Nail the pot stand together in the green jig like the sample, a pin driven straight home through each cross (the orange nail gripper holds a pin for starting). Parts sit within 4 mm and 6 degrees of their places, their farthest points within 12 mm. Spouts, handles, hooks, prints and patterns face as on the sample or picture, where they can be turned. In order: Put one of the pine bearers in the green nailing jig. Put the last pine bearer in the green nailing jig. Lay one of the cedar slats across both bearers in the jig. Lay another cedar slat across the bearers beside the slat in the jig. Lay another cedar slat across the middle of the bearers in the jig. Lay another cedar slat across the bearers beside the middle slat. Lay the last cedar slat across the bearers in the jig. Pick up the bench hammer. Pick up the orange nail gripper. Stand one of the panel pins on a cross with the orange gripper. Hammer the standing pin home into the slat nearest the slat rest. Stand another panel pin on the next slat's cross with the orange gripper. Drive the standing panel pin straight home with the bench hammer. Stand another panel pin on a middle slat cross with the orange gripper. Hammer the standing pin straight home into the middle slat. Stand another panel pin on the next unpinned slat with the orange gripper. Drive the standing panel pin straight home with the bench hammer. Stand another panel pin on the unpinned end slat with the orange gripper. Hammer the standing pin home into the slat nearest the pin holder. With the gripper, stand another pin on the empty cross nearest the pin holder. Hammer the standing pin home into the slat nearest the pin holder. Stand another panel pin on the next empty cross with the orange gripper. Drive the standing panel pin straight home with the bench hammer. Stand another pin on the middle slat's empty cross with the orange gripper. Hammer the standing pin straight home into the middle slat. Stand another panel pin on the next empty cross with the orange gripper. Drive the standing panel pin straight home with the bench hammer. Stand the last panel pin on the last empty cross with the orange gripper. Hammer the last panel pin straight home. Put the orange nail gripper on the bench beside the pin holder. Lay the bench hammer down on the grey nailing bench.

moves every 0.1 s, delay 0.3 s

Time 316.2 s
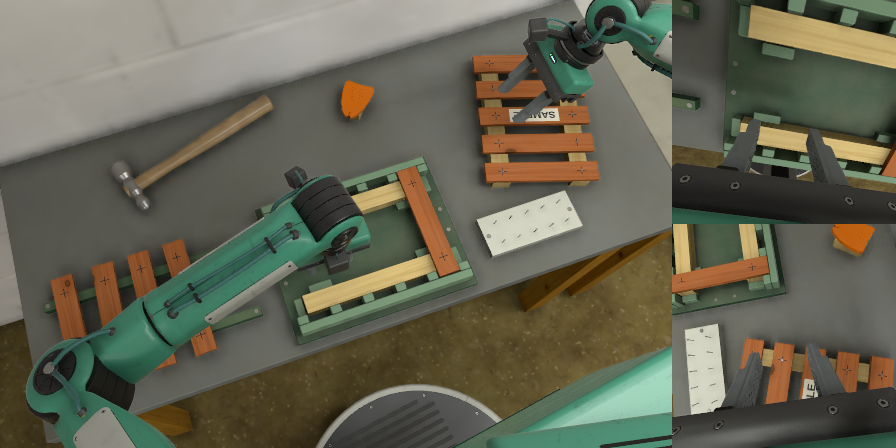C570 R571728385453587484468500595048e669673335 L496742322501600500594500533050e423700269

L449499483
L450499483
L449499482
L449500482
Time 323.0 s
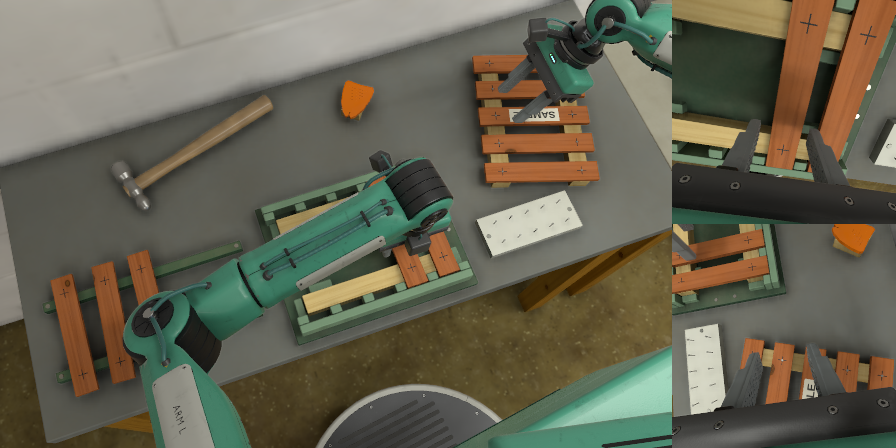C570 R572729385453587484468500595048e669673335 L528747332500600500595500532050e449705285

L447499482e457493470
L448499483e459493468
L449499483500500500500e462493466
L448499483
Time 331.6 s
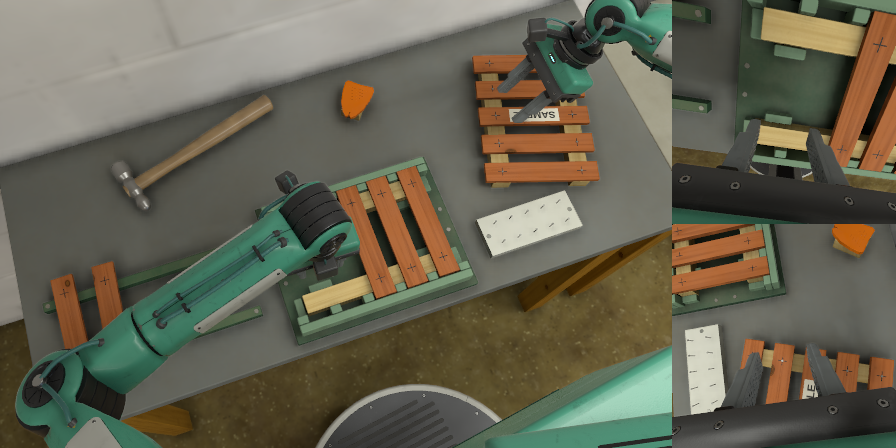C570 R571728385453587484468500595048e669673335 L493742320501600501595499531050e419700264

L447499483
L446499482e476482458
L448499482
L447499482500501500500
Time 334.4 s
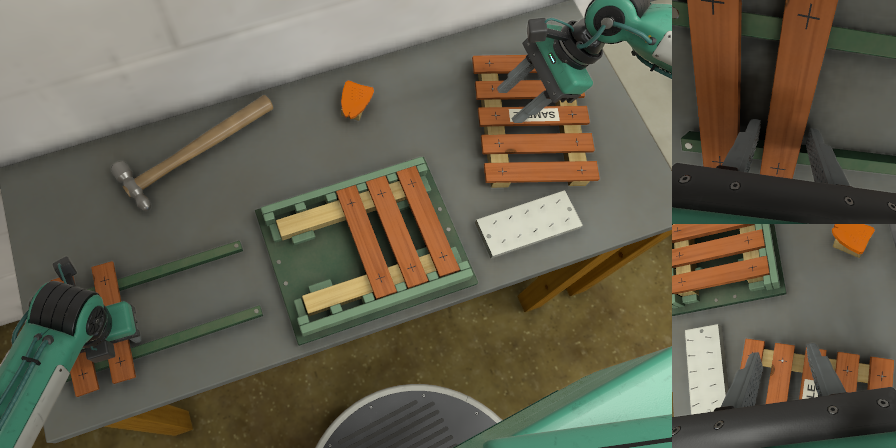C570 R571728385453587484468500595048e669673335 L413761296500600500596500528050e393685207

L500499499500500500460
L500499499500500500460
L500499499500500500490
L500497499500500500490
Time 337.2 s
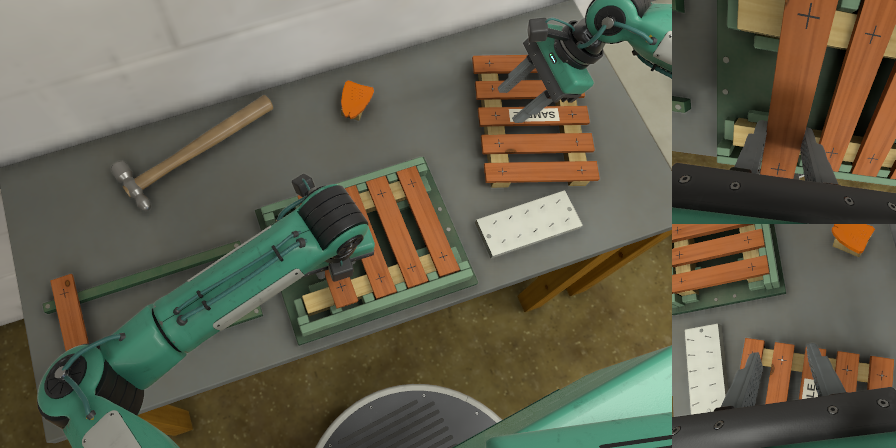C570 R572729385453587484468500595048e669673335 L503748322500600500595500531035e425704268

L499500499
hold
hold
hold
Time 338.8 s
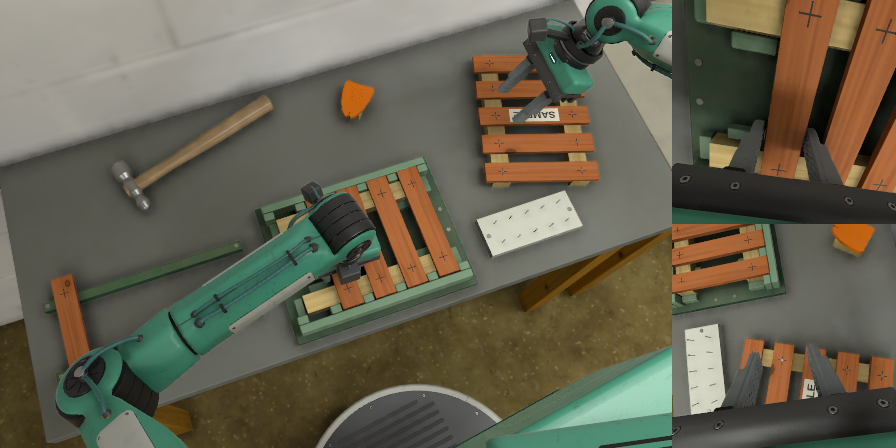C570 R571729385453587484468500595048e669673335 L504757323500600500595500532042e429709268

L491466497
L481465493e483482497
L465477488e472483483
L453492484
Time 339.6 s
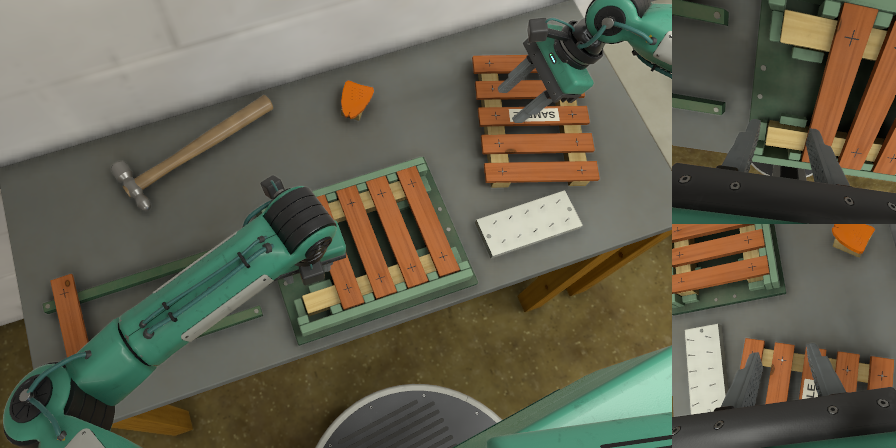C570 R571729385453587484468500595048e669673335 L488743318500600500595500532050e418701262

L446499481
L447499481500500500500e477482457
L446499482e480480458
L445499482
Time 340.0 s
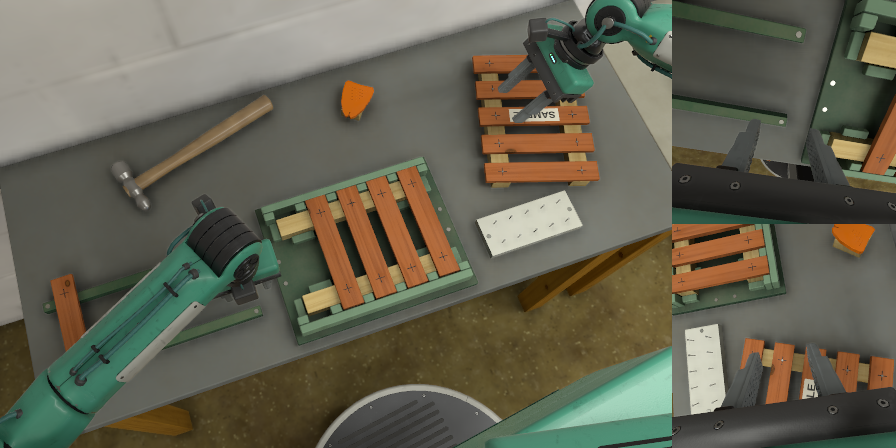C570 R572728385453587484468500595048e669673335 L465743311500600500595500532050e404696244

L446500482
L447499482
L446499482
L447499482
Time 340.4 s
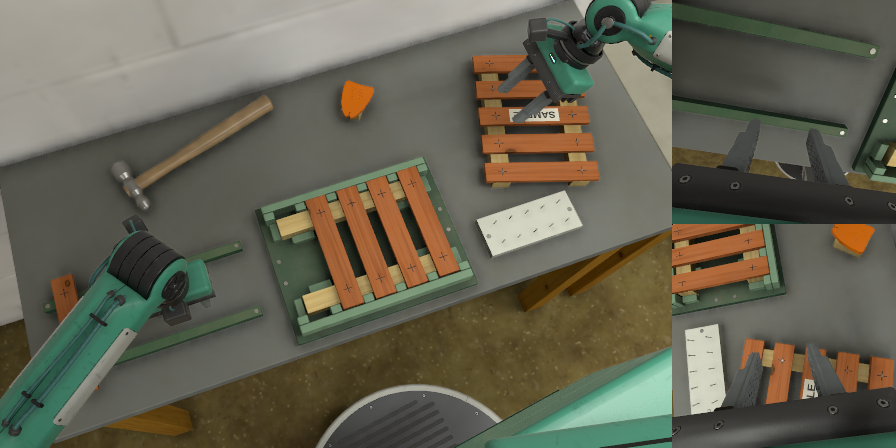C570 R571728385453587484468500595048e669672335 L442743304501600500595499532050e396688225

L447499482
L448499482500499500500
L449501483
L455503485
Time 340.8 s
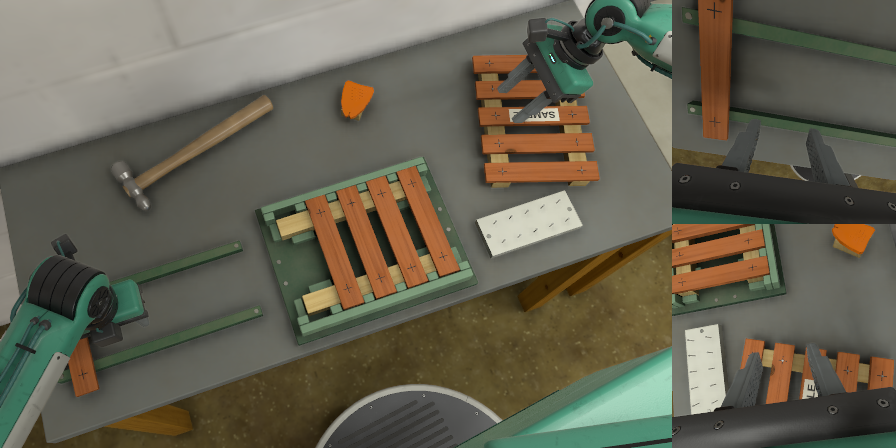C570 R571728385453587484468500595048e669672335 L419743297501600500595499532050e392681209

L471510490
L487514495e500500499
L497510498e500501502
Le500501502
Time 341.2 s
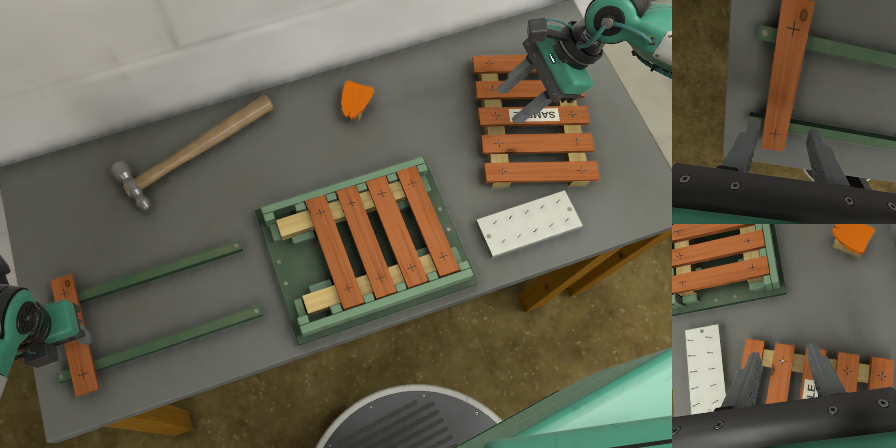C570 R571728385453587484468500595048e669672335 L398744291501600500594499533050e391676199

hold
hold
hold
hold
L501500500
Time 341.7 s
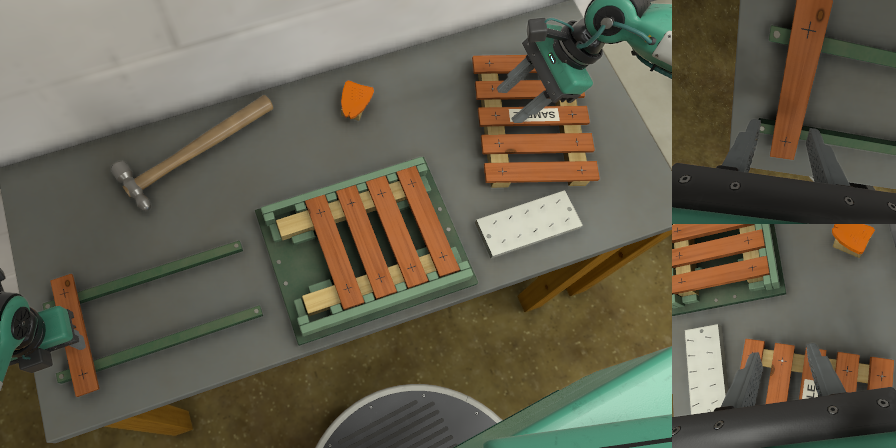C570 R571728385453587484468500595048e669672335 L396747290501600500594499533050e391676198

L502500500
hold
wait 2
L502507500
L504517500
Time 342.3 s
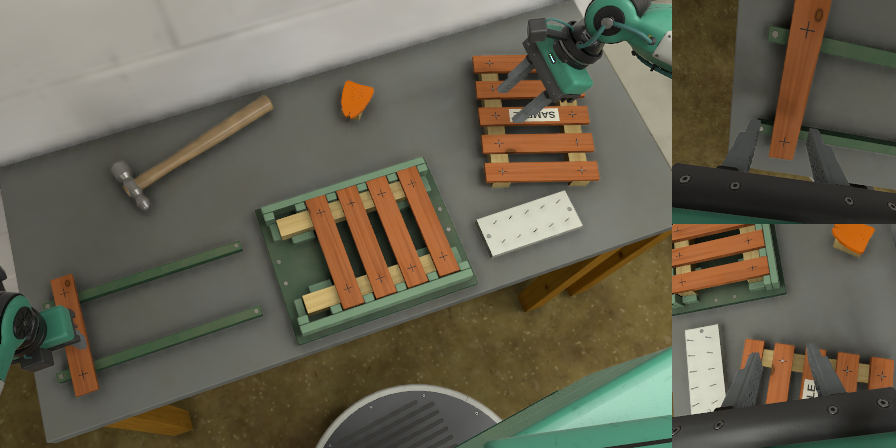C570 R571728385453587484468500595048e669672335 L397748290501600500594500533050e391676198

L505523499501500501500
L504523499
L503520499
L502517499
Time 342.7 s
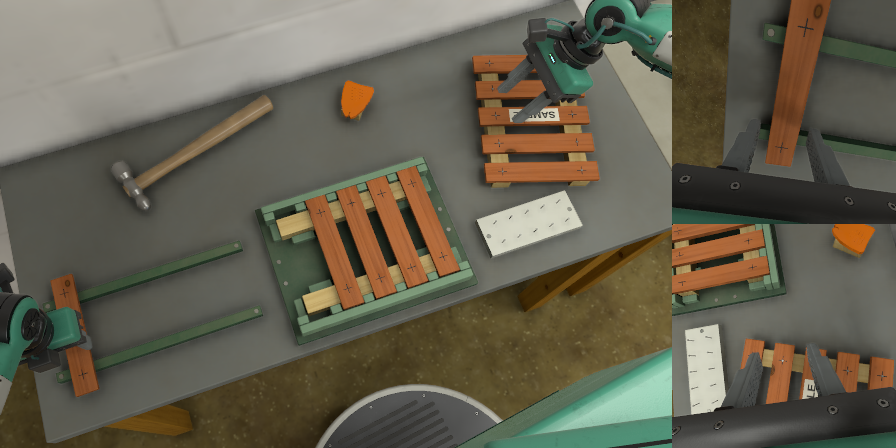C570 R571728385453587484468500595048e669672335 L398753291501600500594500533050e392678199

L501510499
L500503499
L500500499
L500499499500500500460
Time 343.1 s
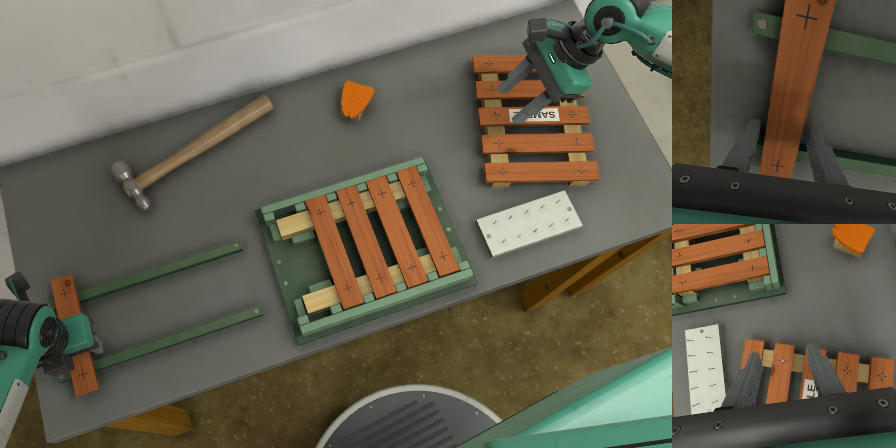C570 R571728385453587484468500595048e669672335 L399761291500600500594500533050e392681200

L500499499500500500460
L500499499500500500460
L500499499500500500490
L500497499500500500490
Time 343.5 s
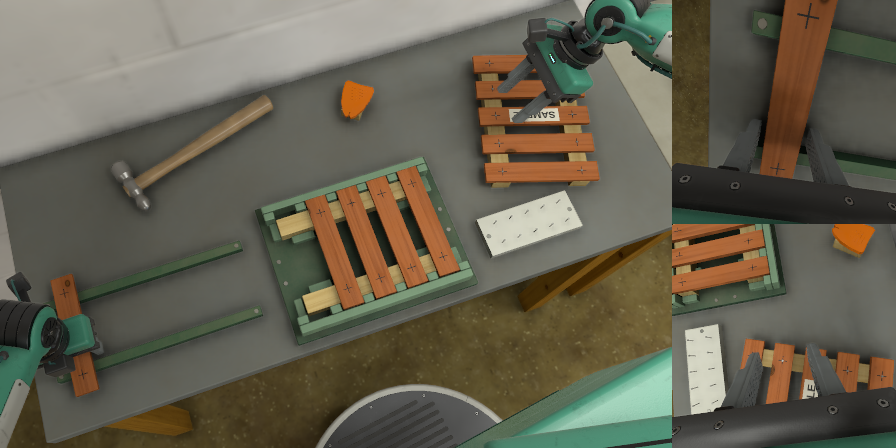C570 R571728385453587484468500595048e669672335 L399761291500600500594500533037e393682200

L501487499500500500490
L502476500
L508467502
L518465505e497491505
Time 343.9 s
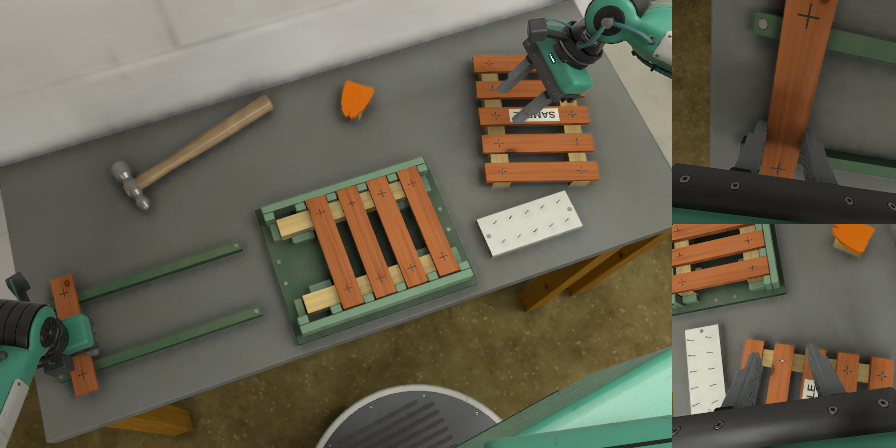C570 R571728385453587484468500595048e669672335 L399761291500600500594500533035e392682200

L532476509e498498513
L545490513e501509522
L552498516e503516527
L553499516e504515531
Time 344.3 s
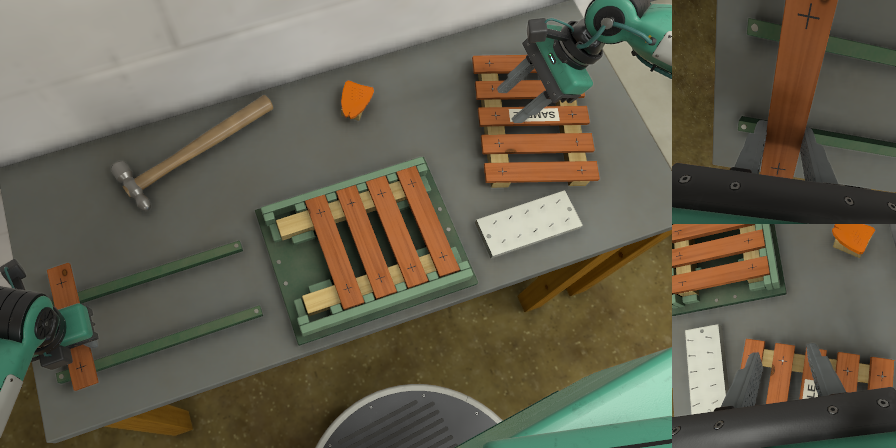C570 R571728385453587484468500595048e669673335 L404748292500600501594500533035e392678200

L552500515
L553499515500501499500
L552499515
L551499515
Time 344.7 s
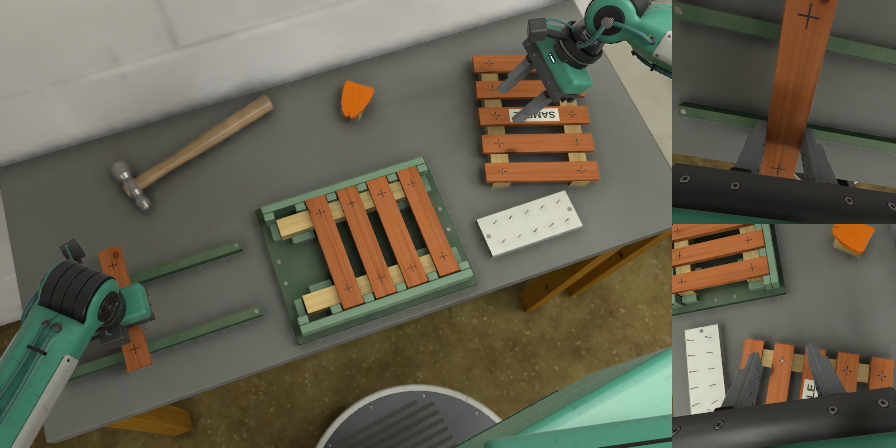C570 R571728385453587484468500595048e669673335 L425747299500600500594500533035e392682210

L552499516
L552499516
L553499515e519515543
L552499515500501500500e521513543
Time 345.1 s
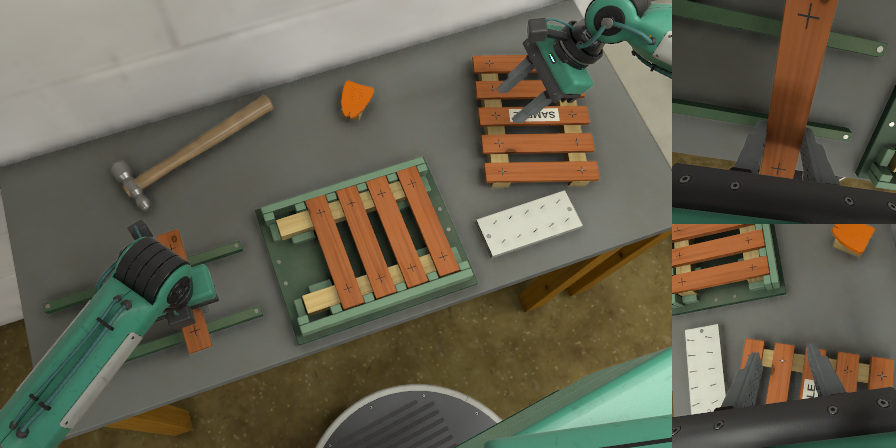C570 R571728385453587484468500595048e669673335 L448746306500600500595500532035e396690225

L552499515e525514543
L551500514e528514541
L548502514e528513537
L542505512
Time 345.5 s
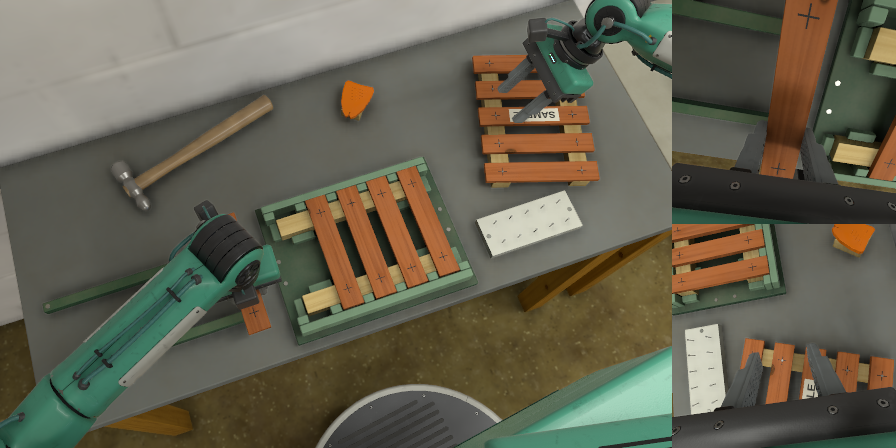C570 R571728385453587484468500595048e669673335 L470746312500600500595500532035e404697243

L527511507
L511514502
L502510499
hold
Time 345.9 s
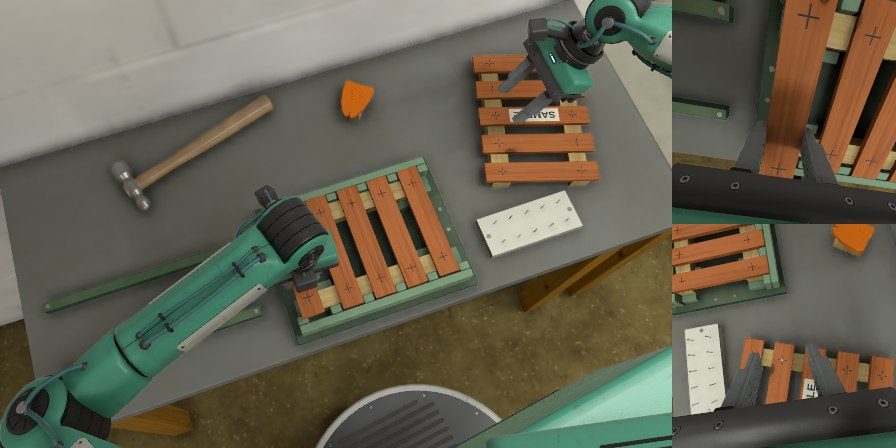C570 R572729385453587484468500595048e669673335 L490748318500600500595500532035e416703259

L499500499
hold
hold
hold
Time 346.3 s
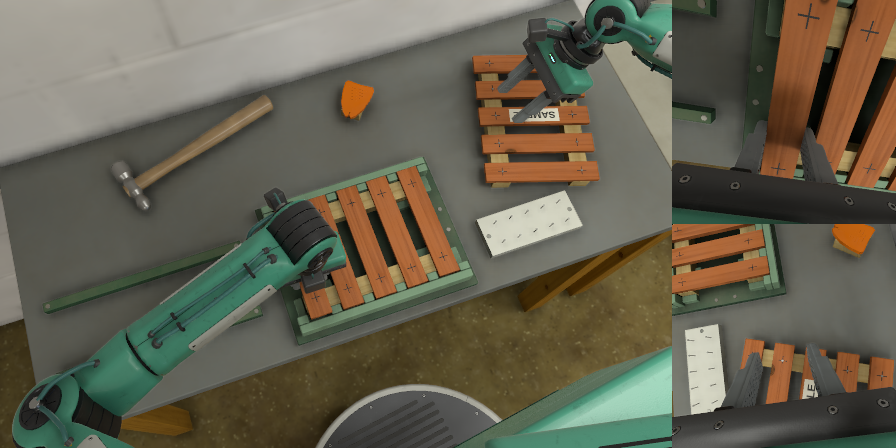C570 R571728385453587484468500595048e669673335 L491752319501600500595500532035e419705260

L499499498
L498499498
hold
hold
hold
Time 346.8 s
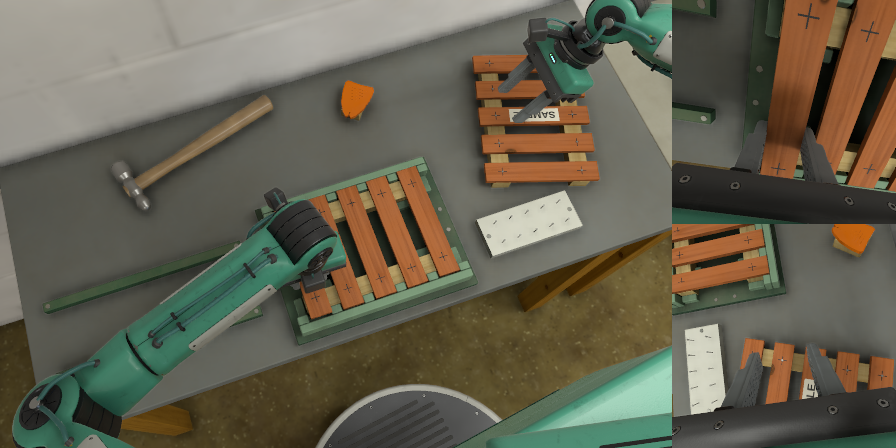C570 R571729385453587484468500595048e669673335 L491752319500600500595500532035e419705259

L500504498
L499510498
L499511499
L499508499
L500505499
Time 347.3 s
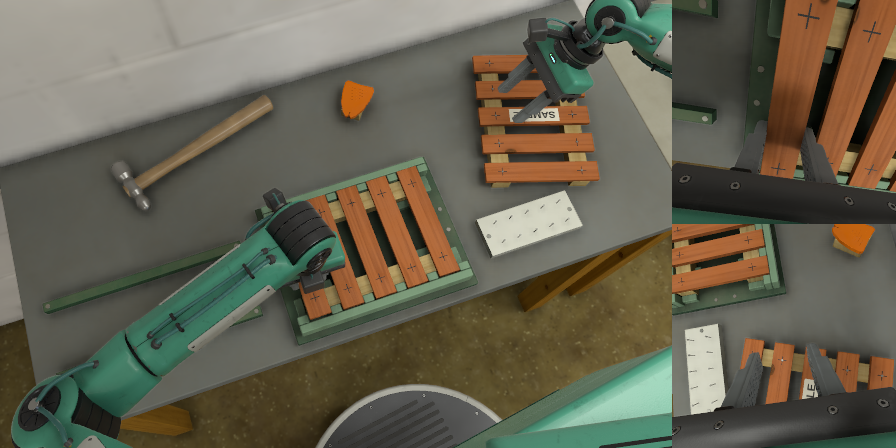C570 R571729385453587484468500595048e669673335 L491752319500600500595500532035e419705259

L500502498500500500510
L500500499500500500507
hold
hold
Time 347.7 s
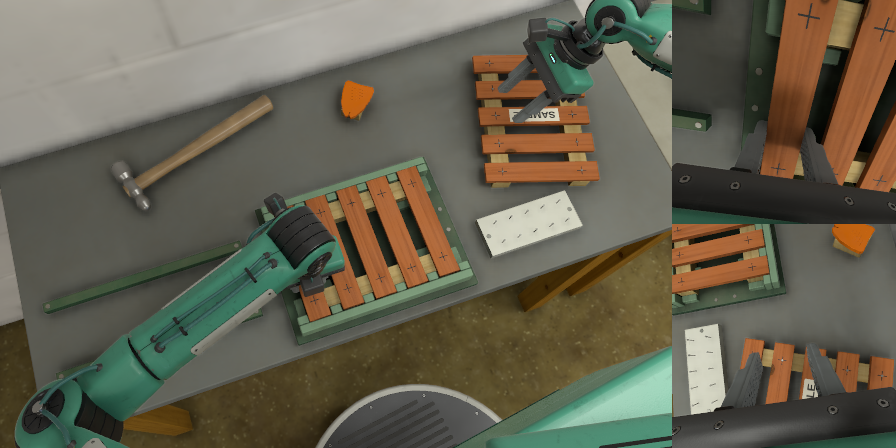C570 R571729385453587484468500595048e669673335 L490756319500600500595500531035e419707258

L500498498
L500490498
L499480499
L498469499
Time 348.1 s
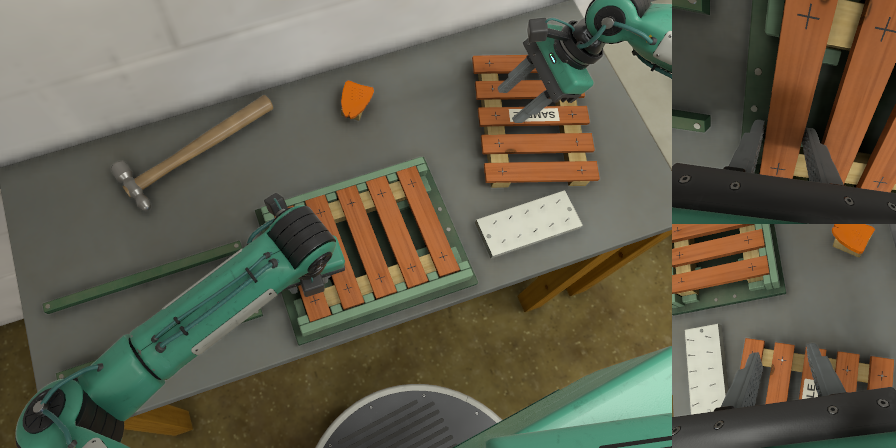C570 R571729385453587484468500595048e669673335 L490757319500600500595500531042e419707258

L495463498
L487464495e487481500
L479471491
L478479491
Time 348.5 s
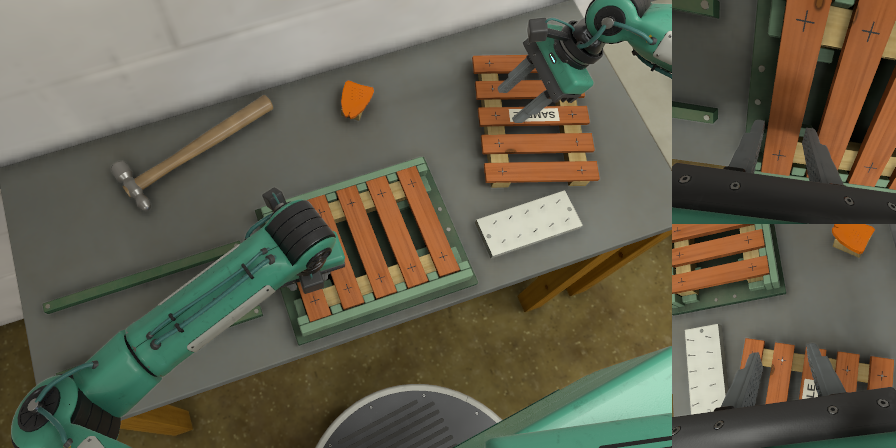C570 R571729385453587484468500595048e669673335 L490749318500600500595500531042e418704259

L483487493
L491494496
hold
hold
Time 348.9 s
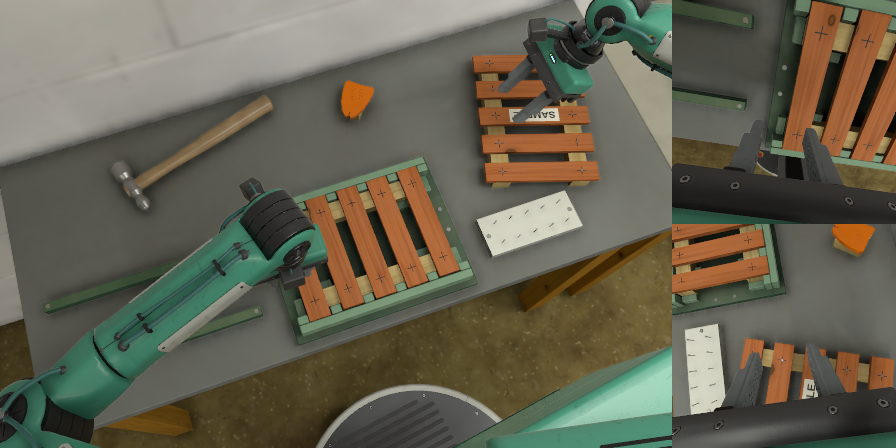C570 R571728385453587484468500595048e669673335 L483737316500600500595500531042e412697257

hold
L491500506500505500503
L482501514500510500500
L475501521500514499500
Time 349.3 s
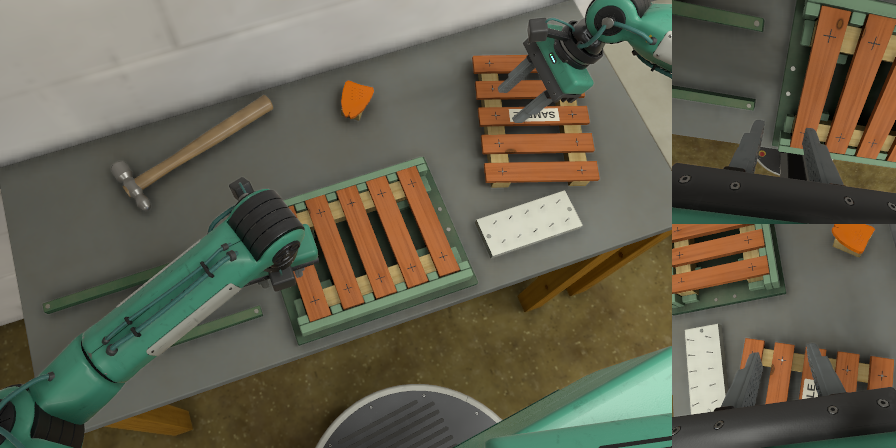C570 R572729385453587484468500595048e669673335 L481735315500600500595500531042e411696256

L471502524501517499500
L470502525501518500500
L470502525500518500500
L470501526500518500500
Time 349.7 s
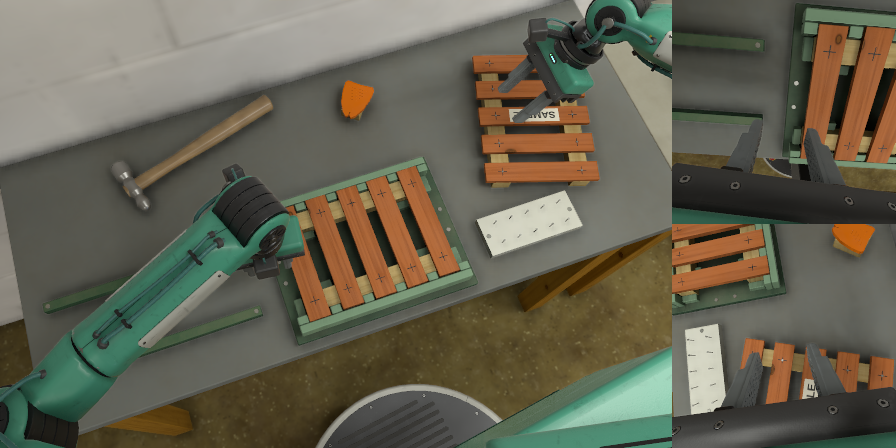C570 R571728385453587484468500595048e669673335 L475736321501600500598499519045e409694255

L470502526501518500500
L470502526501518500500
L471502525501518500500
L471502525501518500500e502489511
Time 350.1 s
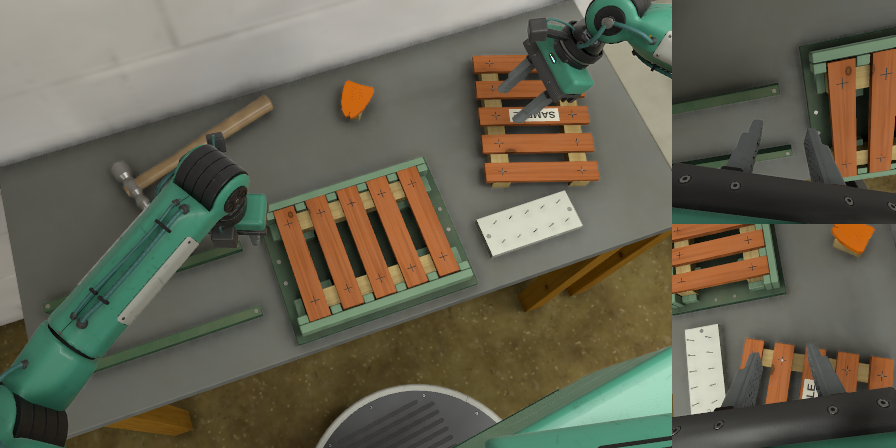C570 R571728385453587484468500595048e669672335 L462737333501600499600499493045e408690256

L470501526501518501500
L469501525501518501500
L470502525501518500500
L471502525500517500500
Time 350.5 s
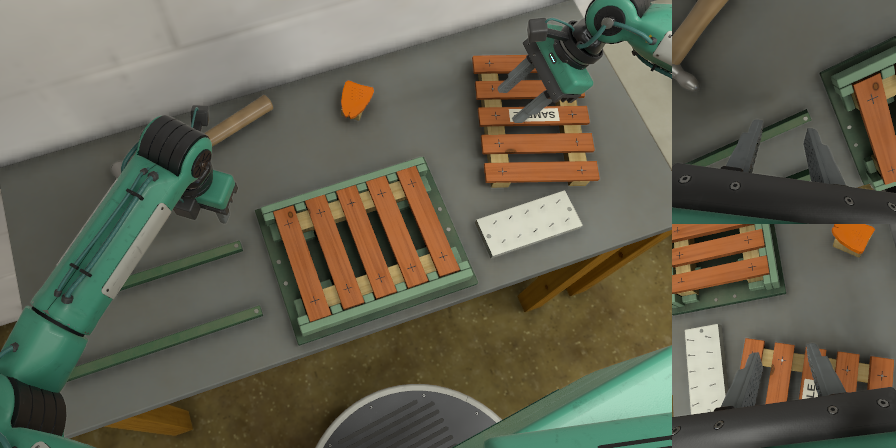C570 R571729385453587484468500595048e669673335 L450738344501600500594499466045e408686260

L470502525500518500500
L471502525501518500500
L470503525501518500500
L474508522501516501500
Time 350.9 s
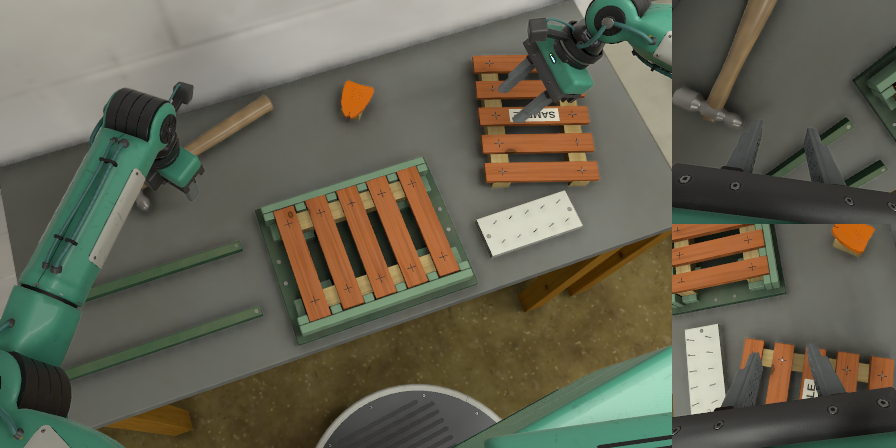C570 R571728385453587484468500595048e669673335 L437739356501600499582499443045e411683266

L479515518501513501500
L487518510501508500500
L494518504
L498511499
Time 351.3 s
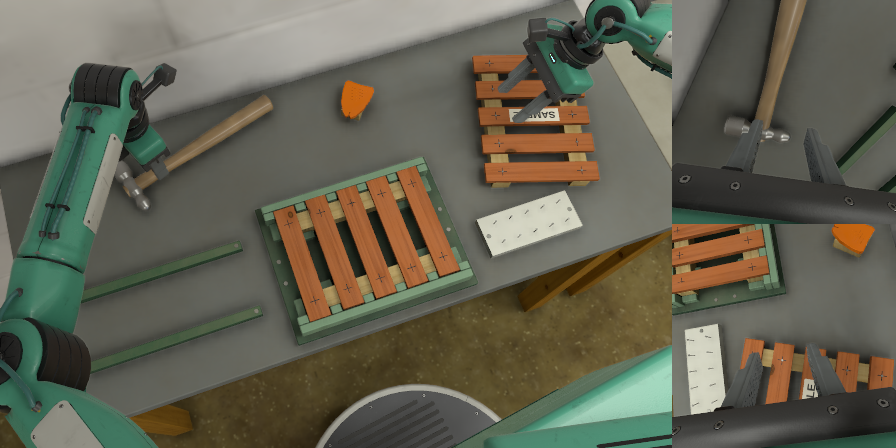C570 R571728385453587484468500595048e670673335 L425742367501600499565499424045e417681274

L500503498
hold
hold
hold
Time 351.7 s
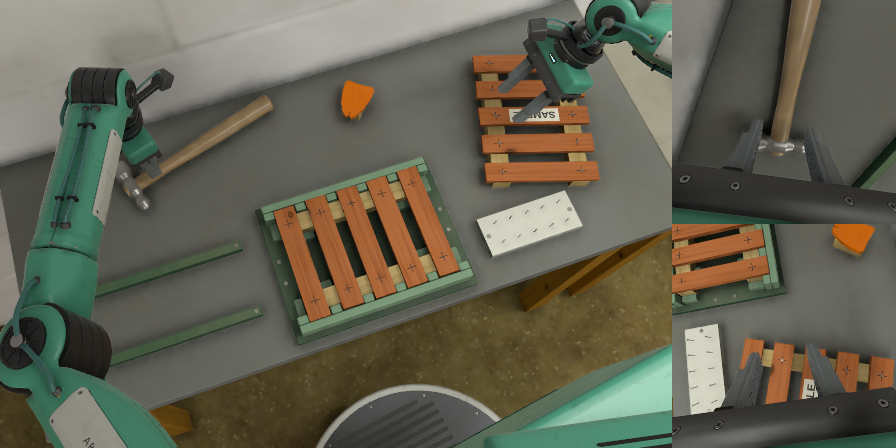C570 R571729385453587484468500595048e670673335 L421749370501600500559499420045e421683277

L500499499
L500504499500501501500
L501513500
L502520500
L502522500e511507507
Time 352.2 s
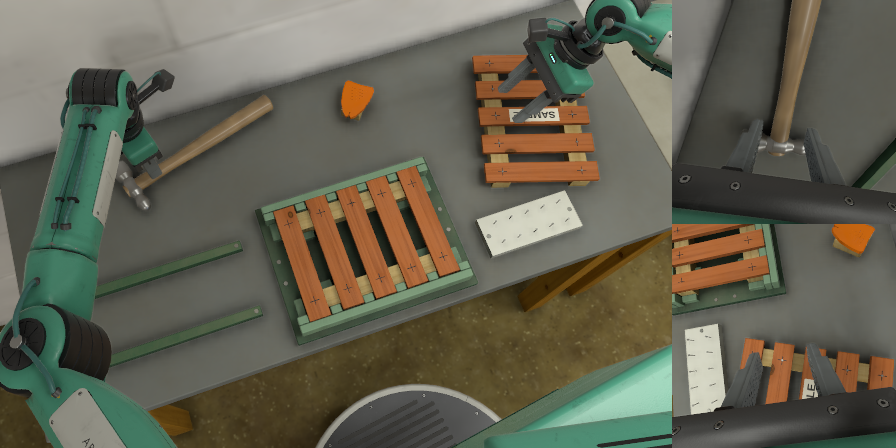C570 R571729385453587484468500595048e670673335 L421749370501600500560500420045e421683277

L501522499e510506506
L500519498
L499513498
hold
